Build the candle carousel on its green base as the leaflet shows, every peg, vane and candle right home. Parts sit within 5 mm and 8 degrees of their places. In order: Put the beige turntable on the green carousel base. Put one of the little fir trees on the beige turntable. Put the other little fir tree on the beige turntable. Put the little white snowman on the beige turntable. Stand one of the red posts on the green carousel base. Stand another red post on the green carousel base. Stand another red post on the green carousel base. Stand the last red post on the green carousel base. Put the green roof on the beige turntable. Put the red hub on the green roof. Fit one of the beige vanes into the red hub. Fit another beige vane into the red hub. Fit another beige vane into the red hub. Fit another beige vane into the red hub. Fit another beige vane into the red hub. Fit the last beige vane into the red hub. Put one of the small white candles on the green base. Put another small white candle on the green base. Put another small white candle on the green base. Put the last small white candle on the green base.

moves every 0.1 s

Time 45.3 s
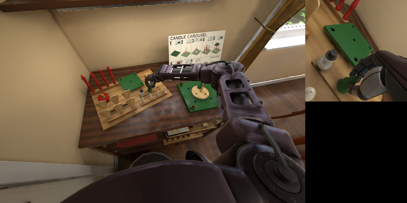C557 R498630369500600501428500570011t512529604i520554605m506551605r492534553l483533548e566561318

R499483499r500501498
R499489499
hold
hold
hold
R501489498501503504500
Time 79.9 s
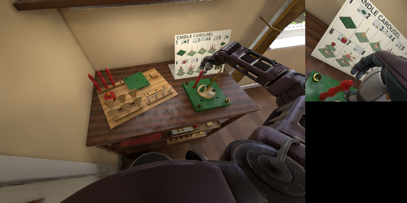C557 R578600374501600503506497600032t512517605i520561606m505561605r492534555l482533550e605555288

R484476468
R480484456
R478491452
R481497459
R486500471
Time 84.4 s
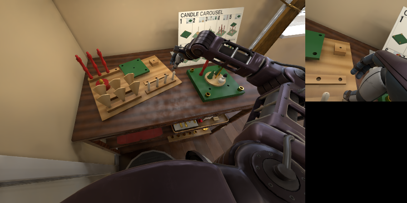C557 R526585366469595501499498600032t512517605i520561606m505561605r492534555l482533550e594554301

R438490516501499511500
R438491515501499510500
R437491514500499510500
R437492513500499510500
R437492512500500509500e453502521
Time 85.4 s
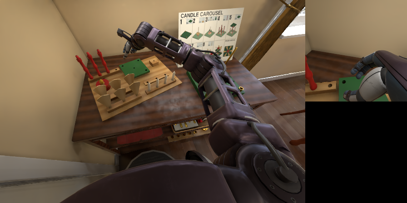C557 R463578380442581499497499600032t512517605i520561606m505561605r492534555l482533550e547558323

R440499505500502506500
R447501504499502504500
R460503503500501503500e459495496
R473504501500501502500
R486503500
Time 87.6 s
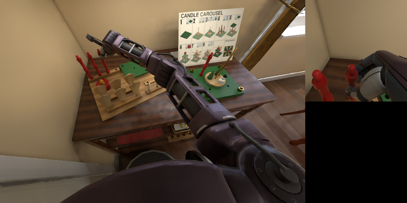C557 R433583382436577500500500600012t513526604i520550606m505551605r492534555l482533550e517558320

Ri500495500m500495500
Rt500499500i500499500m500495500
Rt500505499i499498499m500499499
Rt501507498i499498499r500500498l500500498
Rt501509498i499497499m500499499
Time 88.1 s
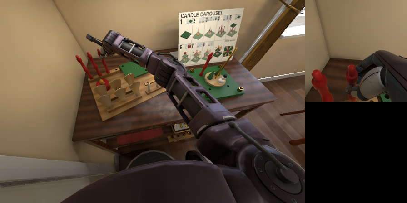C557 R433583382436577500500500600010t513527605i520549606m505550605r492534555l482533549e517558320

R500498499t500507498m500497499r500500497l500500498
R500492499i499496499l500500498
R499485499
R499480499r500501498
R499481499
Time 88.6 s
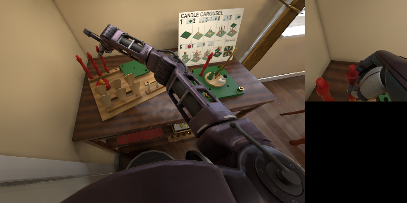C557 R433578382436577500500500600009t512527605i520548606m505550605r492535551l482533547e517556320

R500488499
hold
hold
hold
R509496501
R521493503
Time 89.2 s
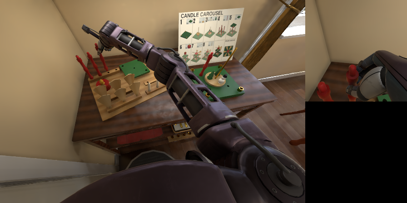C557 R434575382436577500500500600009t512527605i520548606m505550605r492535551l482533546e518555320

R537490506e537499509
R549490508e548498509
R560489509e554500508
R564490509e556502503
R566490508
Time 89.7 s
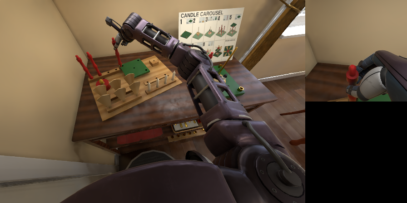C557 R458571386436577500500499600009t512527605i520548606m505549605r492535551l482533546e540555324

R567490508499499500500
R568492507498500499500
R568493506
R567493505499501500500
R567494504499502500500e544498485
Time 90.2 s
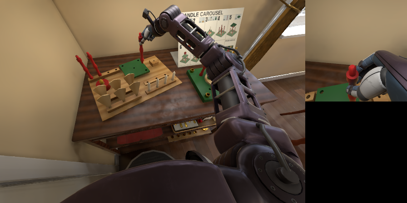C557 R492567390436577500501501600009t512527605i520548606m505550605r492535551l482533546e564555320

R567495504e541495484
R567496503499503499500
R567496502499504500500
R567497500499504500500
R567498499499505500500
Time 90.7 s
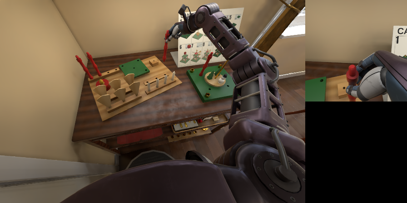C557 R525565391436577502506502600009t512527605i520548606m505550605r492535551l482533546e583554311

R568499499499506499500
R567500497499506499500
R567500496500507499500
R567502494500509499500
R567504493500510499500e523495476
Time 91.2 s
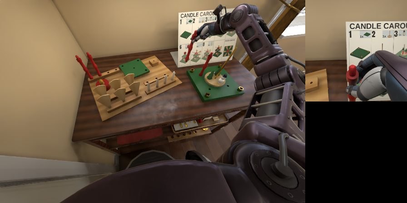C557 R559566390437577509518503598009t512527605i520548606m505550605r492535551l482533546e595554300

R566505491501512499500
R565507489501513499500
R564509487501515499500
R562511485501517499500
R555513483502517499500t502506499i500497499
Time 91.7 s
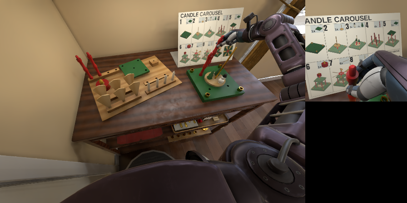C557 R592570385442578524541502591009t512527605i520548606m505550605r492535551l482533546e606552287

R545515484502516499500
R532515487501511499500
R519513491500506499500
R508509495
hold
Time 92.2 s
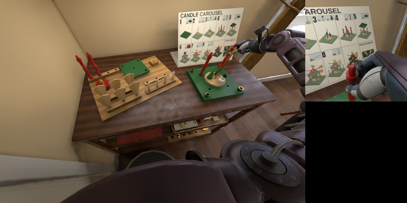C557 R607577380448578535555500583010t513527605i520548606m505549605r492535551l482533546e610551278

R499500499
hold
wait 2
Rt500506498
R498499500
hold
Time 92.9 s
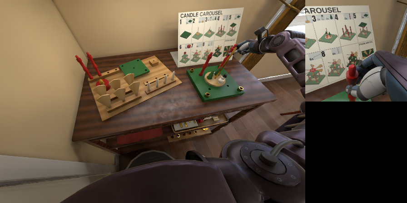C557 R607577380448578535555500583009t513527605i520548606m505549605r492535551l482533546e610551278

hold
hold
R499501499
R500504500
R500506500
R499506500
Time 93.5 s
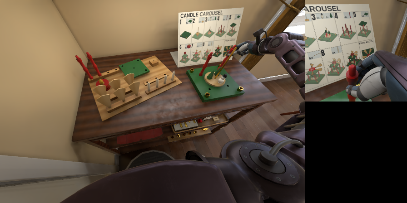C557 R607579380448578535555500584009t513527605i520548606m505549605r492535551l482533546e610551278

R499506499
R499506499
R499504499
hold
hold
hold
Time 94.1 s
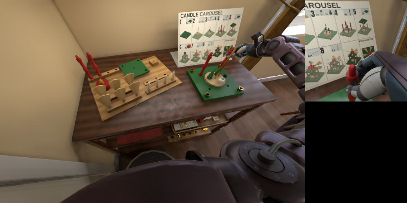C557 R607581380448578535555500583009t513527605i520548606m505549605r492535551l482533546e610552278

R499502500
R499505500
R499507499
R499506499t500504499i500498499m500498499
Rt500501500i500499500m500499500
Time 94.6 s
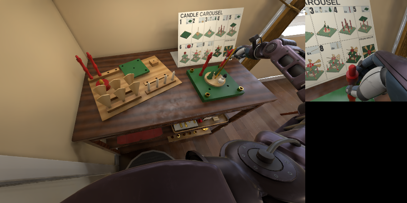C557 R607584380448578535555500583010t513526605i521548605m505549605r492535551l482533546e610552278

R498501500t500499500i500501500m500501500
Rt500497500i500503500m500503500
Rt500495500i500505500m500506500
Rt500490500i500512500m500511500r500500502l500500501
R499499499t500494500r500499503
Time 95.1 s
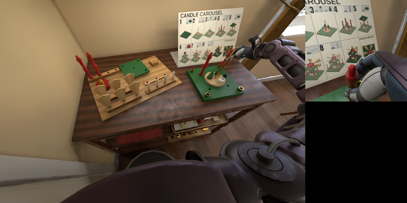C557 R607584380448578535555500583026t513519605i521557606m506558606r492535552l482533547e610552278

Ri499507500
Rr500499502l500500501
Rr500500502l500500501
Rl500500501
Rl500500501
Rl500500502
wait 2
R505494495
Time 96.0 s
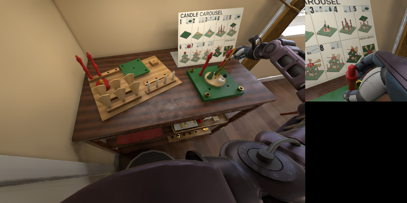C557 R607584380448578535555500584031t513517605i520561606m506561605r492534555l482533550e610552278

R512487491
R519478486
R519471486
R502462495501499501500
R481457506502497502500
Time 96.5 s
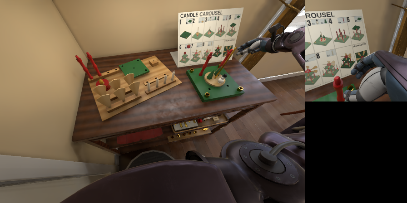C557 R612570376447577535554499584031t513517605i520561606m506561605r492534555l482533550e612549275

R458462514503495503500
R445472516503494504500
R438481516503494505500
R436487513502494505500e491502518
R435491511502495504500
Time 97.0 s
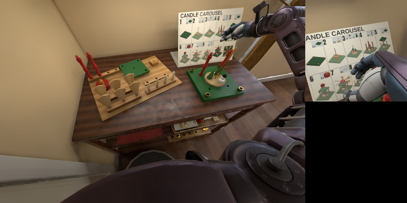C557 R585559383439572533546499589031t513517605i520561606m506561605r492534555l482533550e608550283

R434493508502495504500
R433496506502495504500
R433497504502495504500
R433499502502495504500
R433501500502495504500
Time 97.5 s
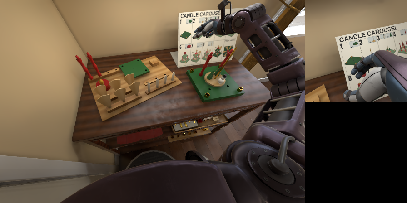C557 R552557386432567530539499592031t513517605i520561606m506561605r492534555l482533550e601553293

R432503498502495504500
R433504497501496503500e479506522
R433505495501496503500
R434505494501496503500
R434507492501496503500
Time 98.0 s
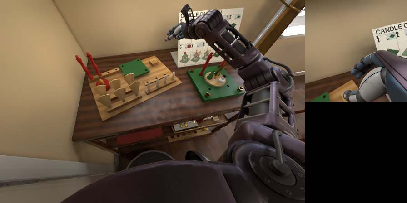C557 R519560385426562526532499595031t513517605i520561606m506561605r492534555l482533550e590557305

R434508492501496503500
R434509490501497503500
R434510489500497503500e462511520
R434511488500497502500e460509518
R434511488501497502500e457510516
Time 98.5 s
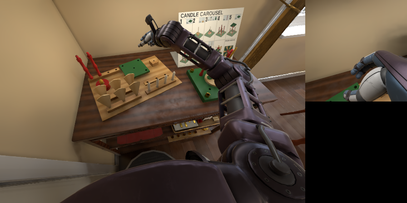C557 R486565380422559522527500596031t513517605i520561606m506561605r492534555l482533550e572563316

R435512488501498502500e453512514
R436514487e451512511
R436515487e448511508
R435515487e446508505
R435517488
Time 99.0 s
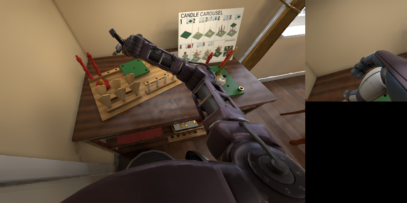C557 R454572375421558521525500597031t513517605i520561606m506561605r492534555l482533550e547568321

R437517490
R443517493
R452516496e455501493
R464513499
R475509501
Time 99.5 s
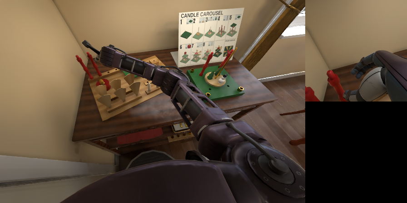C557 R431580373421558521525500597031t513517605i520561606m506561605r492534555l482533550e523570319

R487505501
hold
hold
hold
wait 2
R501500499
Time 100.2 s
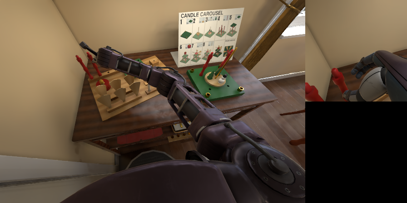C557 R428581373421558521526500597031t513517605i520561606m506561605r492534555l482533550e519570318

hold
hold
R500499499
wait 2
R493502501500499500500
R485504503t500506500i500494500m500494500e487491498
R481506503e483487498
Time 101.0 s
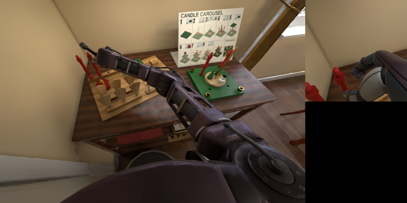C557 R426582374421558520525500597029t513518605i520560606m505560606r492534555l482533550e517569317

R484505502t500506500i500493500m500494500e485488498
R491503500t500505500i500493500m500494500e492494498
R497500500t500505500i500493500m500494500e496496500
Rt500505500i500493500m500494500
Rt500505500i500493500m500494500
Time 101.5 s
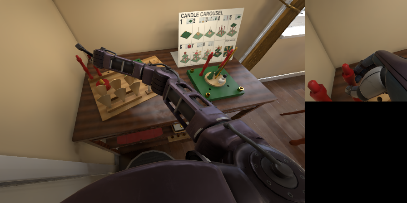C557 R422583375421558520525500597012t513526605i520550606m506551606r492534555l482533550e513565317

Rt500503499i500497499m500498499
Rt500507498i499496498m500498498r500500499l501500499
Rr500500498l500500498
hold
Rr500500498l500500498
R499498499
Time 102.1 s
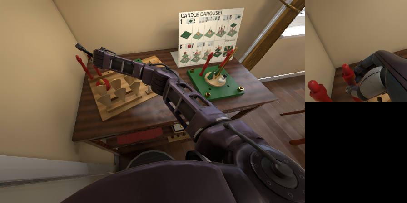C557 R422583375421558520525500597010t513526605i520549606m506550605r492534553l482533548e513565317

R499492499t501506498r499500498l500500498e501491502
R499485499e502484504
R500481499e503479505
R500482499e502480504
R500487499e501485503
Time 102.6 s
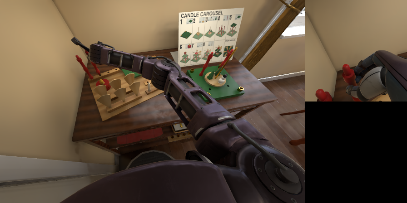C557 R422577375421558520525500597010t513526605i520549606m506550605r491534551l482533546e513558318

hold
hold
hold
R509495500
R520491502
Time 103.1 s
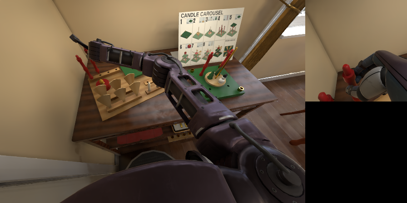C557 R423575375421558520525500597010t513526605i520549606m506550605r491534551l482533546e515556319

R537487504499498500500
R549484504499497500500
R559483503498495500500e563494510
R563483501498495500500e568490505
R567484498498494500500e570490500
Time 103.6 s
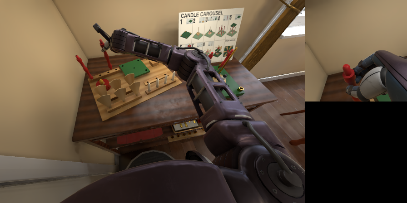C557 R447568377420558515520502598010t513526605i520549606m506550605r491534551l482533546e540554324

R567485496498495500500e567493494
R567486494498495500500e564492489
R566487493498496500500e563492483
R566489491e561493478
R566490490499497499500e559492473
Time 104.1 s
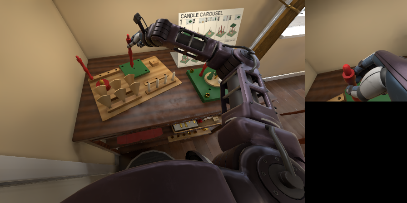C557 R480562374419558509514505599010t513526605i520549606m506550605r491534551l482533546e571551317

R567491488
R566491488499498499500
R566494486
R566495485499500500500
R566496484t502506499r500501499
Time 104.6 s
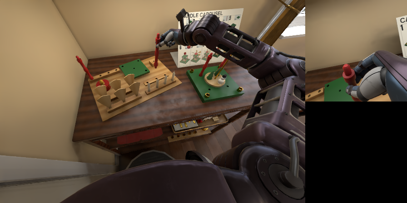C557 R513559368419559507512506599010t513526604i520549606m506550605r491534551l482533546e596549300

R566497484500501499500
R566499483500502499500
R566501482500502499500
R565503481500503500500
R564505481500504499500
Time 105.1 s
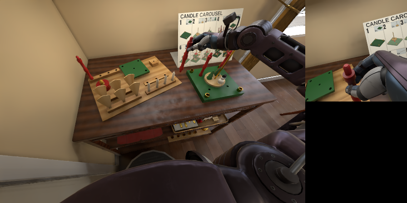C557 R545559359420559510516505599010t513526605i520549606m506550605r491535551l482533546e612547276

R563508480501505499500e516495451
R562511480501505499500e512497453
R560518479501506499500e509500455
R555523480501506499500e505499460
R543528483501506499500
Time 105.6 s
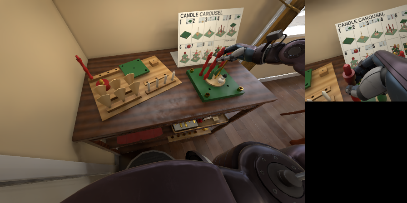C557 R576566349422559519525503597010t513526605i520549606m506550605r491535551l482533546e617544253

R530530488501506499500
R516526494501504499500
R507521497501502499500
R502512499
R499505500500501500500
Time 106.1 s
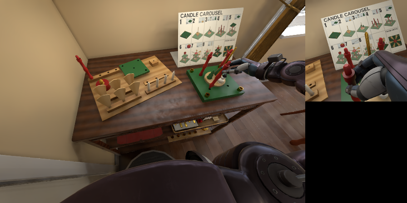C557 R585577346424560524531501595010t513526605i520549606m506550605r491535551l482533546e617545247

hold
hold
R499499500
R500500500
R501500500
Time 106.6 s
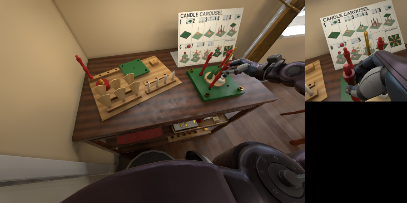C557 R585578346424560525532501595010t513526605i520549606m506550605r491535551l482533546e617545247

R502501500
R502501500
R502503499
R500504500
R499506500
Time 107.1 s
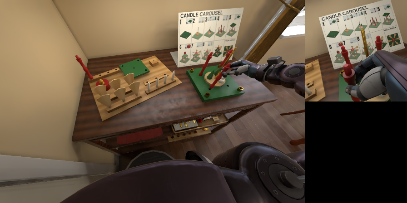C557 R587579346424560525532501595010t513526605i520549606m506550605r491535551l482533546e617545246

R499507500
R499506500
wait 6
R498500500
hold
hold
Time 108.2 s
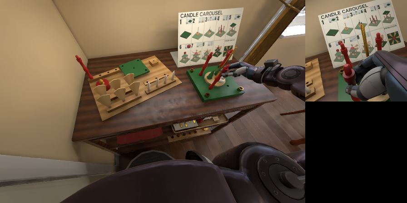C557 R586581346424560525532501595010t513526605i520549606m506550605r491535551l482533546e617546247

hold
R497502500
R496504501
R495506501
R496505501t500505499m500499500
R497504500t500502500i500499500
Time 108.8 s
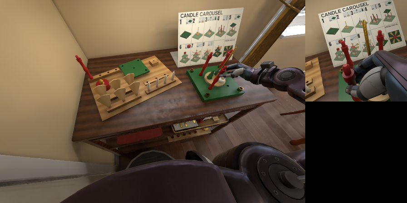C557 R585583346424560525532501595010t513526605i520549606m506550605r491535551l482533546e617546248

Rt500499500i500501500m500501500
Rt500497500i500503500m500503500
Rt500495500i500505500m500506500
Rt500490499i500513499m500511500r500500502l500500501
Rt500493499i500510499m500508500l501499502
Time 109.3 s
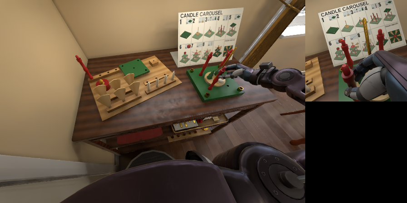C557 R585584346424560525532501595022t513521605i520555606m506556605r491535551l482533546e617546248

Rt500497499r500500503l501499502
Ri500501500l501499502
Rr500500502
Rl500500501
hold
Rr500499501l500501501
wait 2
R507495497
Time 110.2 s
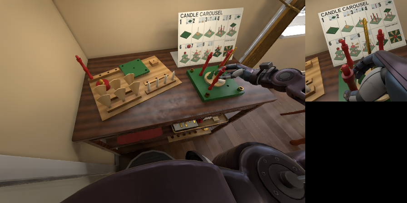C557 R585584346424560525532501595031t513518604i520561605m506561605r492534555l482533550e617546248

R516490494
R525482492
R523475493500499499500
R504464501498496498500
R478457510497492497500
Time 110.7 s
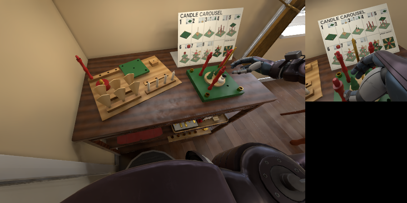C557 R592572344424561521529502596031t513518604i520561605m506561605r492534555l482533550e617546245

R455460516496491496500
R444468518497491496500
R437476517498492497500
R435481516498493498500
R433486515499494499500
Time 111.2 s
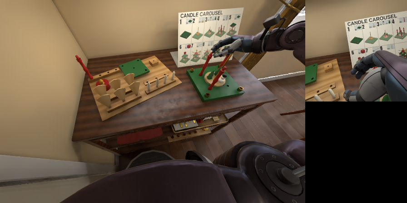C557 R564558352425566508515506599031t513518604i520561605m506561605r492534555l482533550e616544261

R432489515499495499500
R432493514500495500500
R432495513500495500500
R432499511500496501500
R432500510500497501500
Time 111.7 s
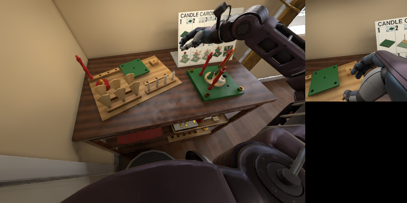C557 R531556359425566501507507600031t513518604i520561605m506561605r492534555l482533550e607547285

R432502509501497501500
R432504509501497501500e467496542
R432506508501498501500e463494539
R432507508501498501500e459498537
R432510507501498502500e454504536
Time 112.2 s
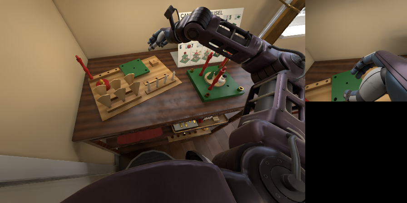C557 R497559363424565498502506600030t513518604i520561605m506561605r492534555l482533550e589547307

R433511507501498502500
R434512506502499503500
R434514505
R434516504502500503500
R433517504502500503500e444511516
